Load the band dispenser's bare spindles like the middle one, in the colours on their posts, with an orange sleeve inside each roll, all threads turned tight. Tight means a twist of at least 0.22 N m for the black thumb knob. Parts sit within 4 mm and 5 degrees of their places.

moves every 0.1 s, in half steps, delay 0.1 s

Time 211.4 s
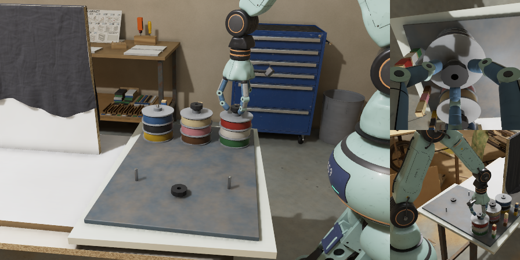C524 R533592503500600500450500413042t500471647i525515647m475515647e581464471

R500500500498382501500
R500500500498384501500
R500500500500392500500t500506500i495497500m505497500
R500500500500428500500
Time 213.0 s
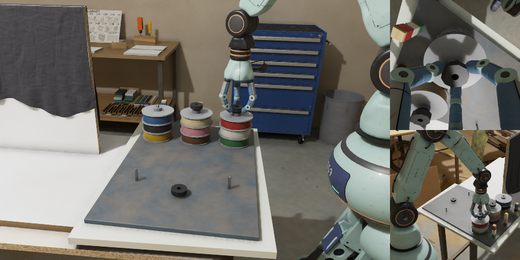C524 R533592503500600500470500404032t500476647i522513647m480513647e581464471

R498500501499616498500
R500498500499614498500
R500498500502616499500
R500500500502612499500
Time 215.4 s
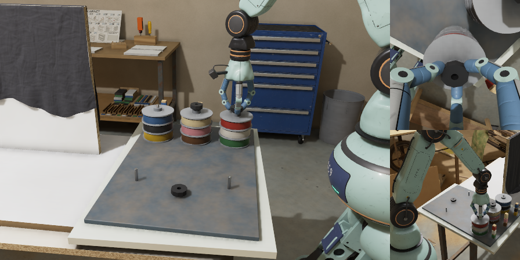C524 R533592503500600500508500600031t500476647i522510646m482514646e581464471

hold
Rm514481489
hold
Rt500515494i482493492m513486492
R500500500500500500500t500506498i492498498m505494498
R500498500500498500500t500499500i501500500m499500500
R500498500500498500500t500497500i502502500m497501500
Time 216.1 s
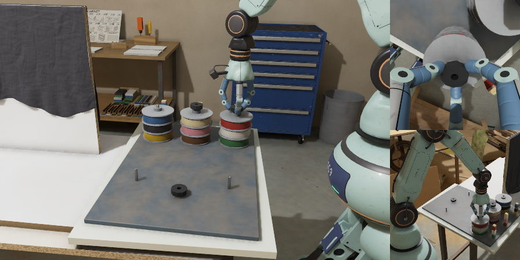C524 R533592503500600500502500600034t500475647i523511647m481514647e581464471

Rt500495500i504502500m496502500
Rt500495500i503503500m494502500
Rt500497500m495501500
hold
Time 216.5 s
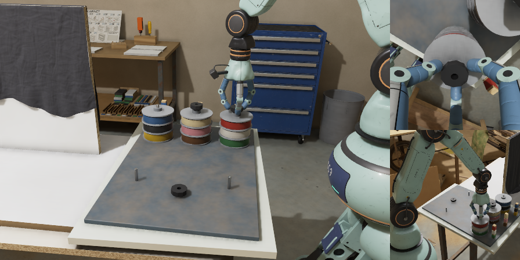C524 R533592503500600500502500600043t500470647i526514647m476516647e581464471

R500488500
R499472498500498500500i500501500
R498448494500494500500
R491432486500486500500
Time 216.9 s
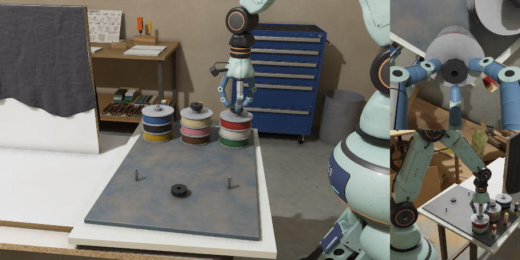C524 R533588503500600500501500600045t500469647i527515647m474516646e585462468

R478446461500458500500
R463474434500430500500
R452506415500410500500
R444528405498400501500
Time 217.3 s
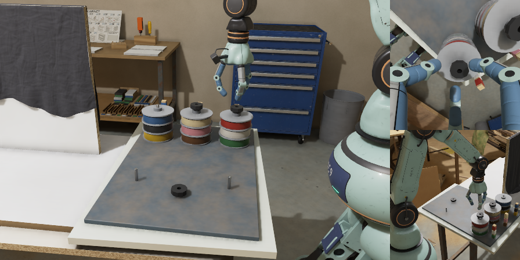C524 R527578492500600501463499593045t500469647i527515647m474516646e586460462

R445540400497396499500
R445544400498396501500
R445544400498394501500
R444544399498392501500
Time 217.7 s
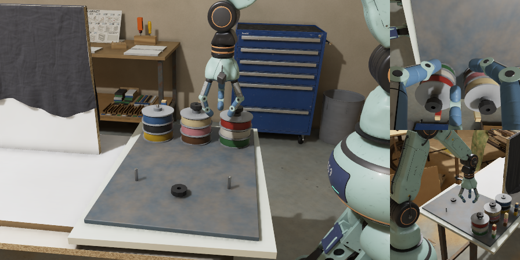C524 R515587471500600501408500540045t500469647i527515647m474516646e575465458

R442544399498394501500
R445542400498394501500
R446542402498394501500
R445544400498396501500
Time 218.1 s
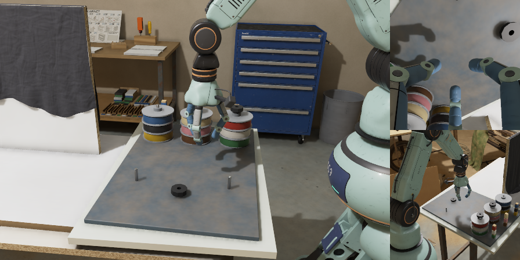C524 R503596449500600501408501462045t500469647i527515647m474516646e563473449

R447542406498402501500
R453540417498412501500
R468534443498438501500
R483528470498466501500
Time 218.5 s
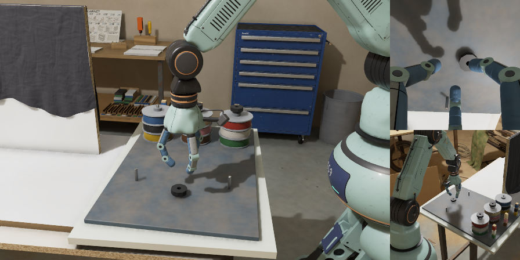C524 R491606429501600501456501410045t500469647i527515647m474516646e553483441

R494516489498486501500
hold
hold
R500500500
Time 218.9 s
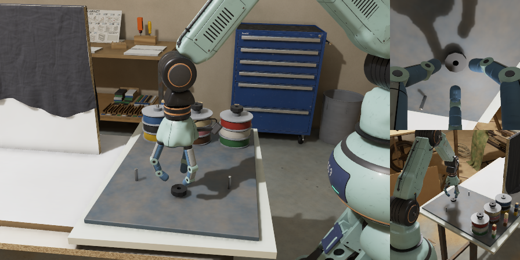C524 R491608427500600500462500407045t500469647i527515647m474516646e552485440

hold
R500508500
R503518501
R503534501
R502542499t500505500i495497500m504497500
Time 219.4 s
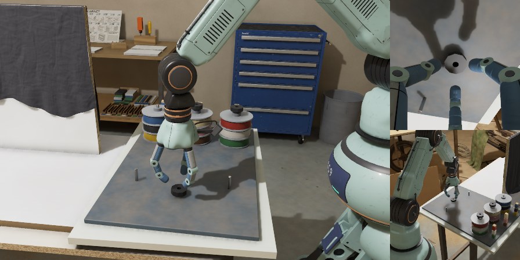C524 R491611427500600500462500408045t500469647i527515647m474516646e550487440

R502538499t500506500
R500526500i495497500
R500512500t500506500i495497500m504497500
R500504500t500501499i498499499m501499499
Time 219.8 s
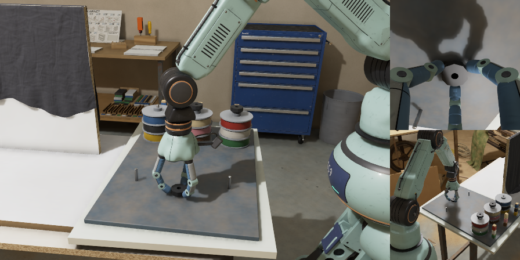C524 R491618427500600500462500408036t500475647i523513647m477513647e547490439

Rt500505498i493496497m506497498
Rt500509496i488493494m511494495
R500498500t500512495i486492493m515492493
R500488500t500511496m514492494
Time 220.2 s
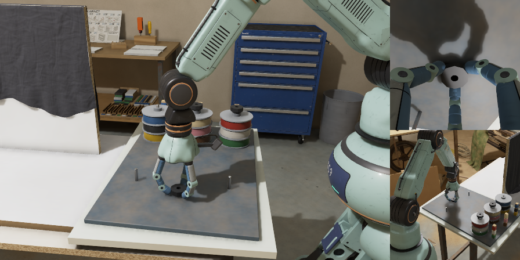C524 R491618427500600500462500408032t500476646i521512646m478513646e547490439

R499476504
R494462525
R486454551
R479452581
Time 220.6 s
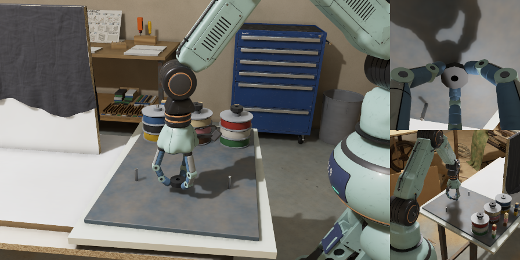C524 R490610433500600500462500407032t500477646i521512646m478513646e550486443

R473458602
R471460613
R471462613
R471462613
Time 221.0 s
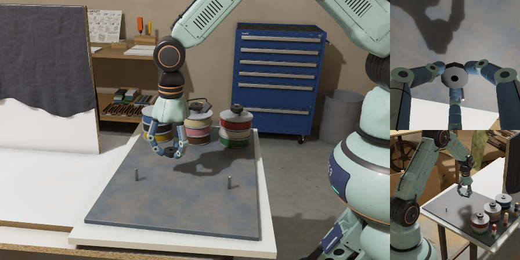C524 R484601456500600500462500407032t500477646i521512646m478513646e551484454

R471462613
R472462615
R471462613
R471462613
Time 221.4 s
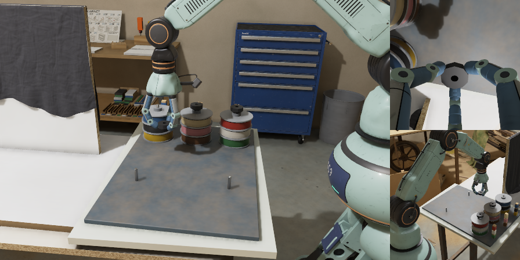C524 R478593481501600500462500407032t500477646i521512646m478513646e551486465

R471462613
R475466606
R476468597
R482484572i487494495m514492494
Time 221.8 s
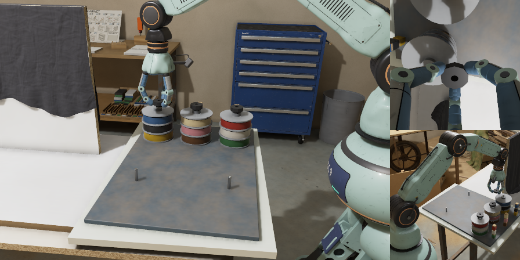C524 R473585504501600500462500407032t500477646i520512646m478513646e549492476

R486500551
R492514526
R498520507
R500516500
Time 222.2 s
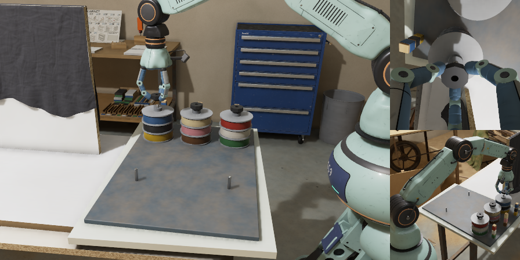C524 R471588511501600500462500407032t500477646i520512646m478513646e547497479

hold
hold
hold
R499500498
R501504497
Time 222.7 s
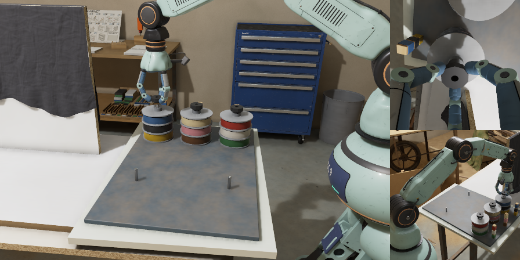C524 R471588511500600500462500408032t500477646i520512646m478513646e547497479

R501508497
R502510499
R502510499
R500508500
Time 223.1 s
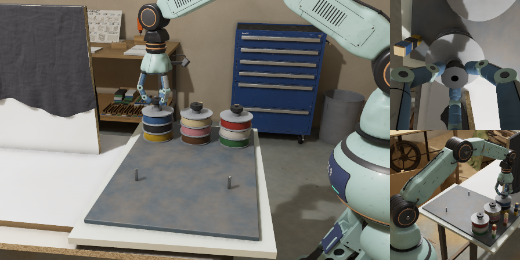C524 R471590511500600500462500408032t500477646i520512646m478513646e546498479

R500506500
hold
R500500500
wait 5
R499500498500550500500
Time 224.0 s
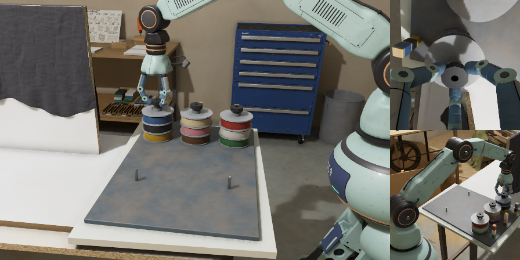C524 R471590511500600500462500408032t500477646i520512646m478513646e546498479

R499500498500598500500
R499500498500618500500
R497500499500620500500
R497500499500620500500
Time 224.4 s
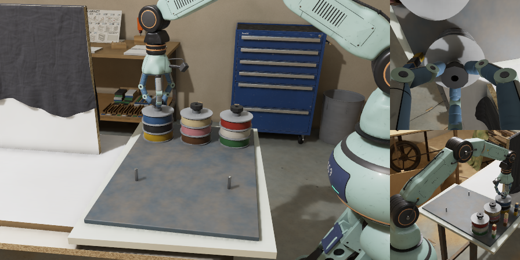C524 R471590511500600500412500452032t500477646i521512646m478513646e546498479

R497500499500622500500
R497500499502618499500
R497500499502618499500
R497500499500620500500
